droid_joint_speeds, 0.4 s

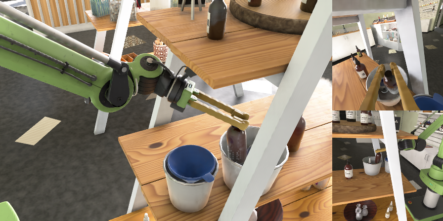R joints -8 3 129 -62 50 69, 715 -75 210, 73 -57 -37, -60 -80 5, 15. Torso joints 25. Camera 310 -554 656, 33 75 -57, 91 -40 -1

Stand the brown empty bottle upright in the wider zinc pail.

[0.08, 0.30, 0.09, 0.29, 0.36, 0.11, 1.00, 0.000]
